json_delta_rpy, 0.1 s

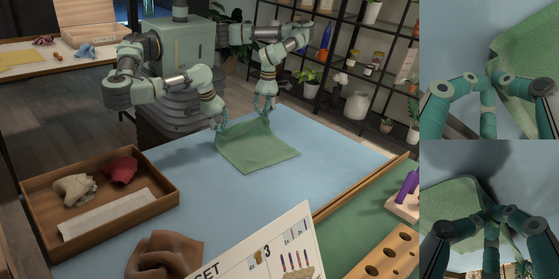R 411 -69 80, 11 36 -93, -54 81 25, 2, tips 0 -7 148, 14 2 149, -3 5 148. L 424 159 88, 9 -1 -100, 99 -8 9, 1, tips 0 12 146, 4 -4 143, -7 -6 144. Base. Camera 1200 -777 712, -64 54 -54, 61 79 6

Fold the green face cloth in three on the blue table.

{"right": {"position": {"x": 4.8, "y": 0.0, "z": 0.1}, "rotation": {"roll": -0.4, "pitch": 1.7, "yaw": 0.5}, "grip": 0.13}, "left": {"position": {"x": 6.6, "y": -0.6, "z": 0.9}, "rotation": {"roll": 0.3, "pitch": 2.0, "yaw": 0.0}, "grip": 0.00}}
